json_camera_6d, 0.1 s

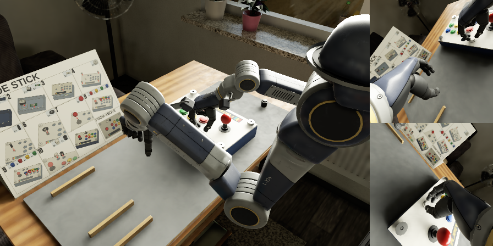R 54 13 994, -3 78 62, -92 -27 30, 12, tips 15 33 124, 24 59 125, 6 61 125, -10 40 66, -21 39 60. L -104 55 821, -1 78 62, 30 59 -75, 45, tips 15 -16 124, 24 -77 125, 6 -77 125, -10 -40 65, -22 -39 59. Base. Camera 715, 2 -78 -62
{"right": {"position": [0.054, 0.013, 0.994], "rotation": [-0.401, 0.561, -0.724, -0.916, -0.268, 0.300], "gripper": 0.012, "thumb": [0.015, 0.033, 0.124], "index": [0.024, 0.059, 0.125], "middle": [0.006, 0.061, 0.125], "ring": [-0.010, 0.040, 0.066], "little": [-0.021, 0.039, 0.060]}, "left": {"position": [-0.104, 0.055, 0.821], "rotation": [0.954, -0.176, 0.240, 0.298, 0.595, -0.747], "gripper": 0.045, "thumb": [0.015, -0.016, 0.124], "index": [0.024, -0.077, 0.125], "middle": [0.006, -0.077, 0.125], "ring": [-0.010, -0.040, 0.065], "little": [-0.022, -0.039, 0.059]}, "base": [0.000, 0.000, 0.000]}

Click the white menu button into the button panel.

{"right": {"position": [0.054, 0.017, 0.996], "rotation": [-0.401, 0.562, -0.724, -0.916, -0.267, 0.300], "gripper": 0.011, "thumb": [0.015, 0.033, 0.124], "index": [0.024, 0.058, 0.125], "middle": [0.007, 0.061, 0.125], "ring": [-0.010, 0.040, 0.065], "little": [-0.021, 0.039, 0.060]}, "left": {"position": [-0.104, 0.055, 0.821], "rotation": [0.955, -0.176, 0.240, 0.298, 0.595, -0.746], "gripper": 0.045, "thumb": [0.015, -0.016, 0.124], "index": [0.024, -0.077, 0.125], "middle": [0.006, -0.077, 0.125], "ring": [-0.010, -0.040, 0.065], "little": [-0.021, -0.039, 0.059]}, "base": [0.000, 0.000, 0.000]}
